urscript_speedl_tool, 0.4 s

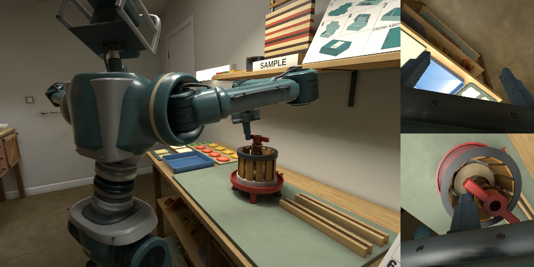R 197 198 873, 17 98 12, 99 -16 -4, 0. L -381 108 1062, 0 100 0, -82 0 57, 110. Base. Camera 461, 0 20 98, 100 2 0

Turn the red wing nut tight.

speedl(in_tool([-0.005, 0.164, 0.026, 0.00, -0.01, -0.66]), a=5) # right
rq_move(252) # right
speedl(in_tool([0.000, 0.000, 0.000, 0.00, 0.00, 0.00]), a=5) # left
rq_move(0) # left
set_base([0.000, 0.000, 0.000])
